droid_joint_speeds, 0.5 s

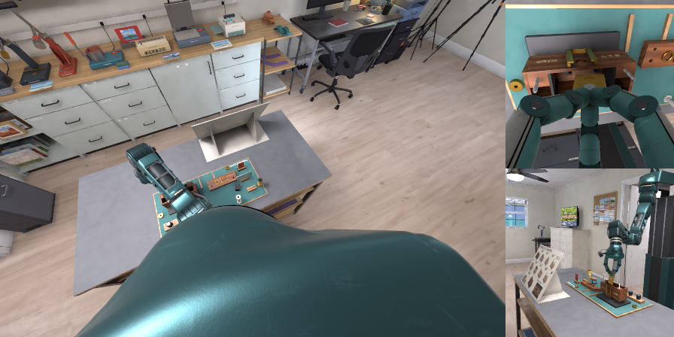R joints -26 32 81 15 -89 143, 519 215 173, -5 -21 -98, -43 -88 21, 0, tips 0 -7 152, 7 4 152, -9 5 153. Torso joints 841. Base. Camera 92 -23 858, 46 -18 -87, -35 -94 0

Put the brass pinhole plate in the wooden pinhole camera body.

[-0.02, -0.01, 0.00, -0.02, 0.08, -0.01, 1.00, 0.000, 0.000, 0.000, 0.000, 0.000, 0.000, 0.000, 0.000, 0.000, 0.000, 0.000, 0.000, 0.000]
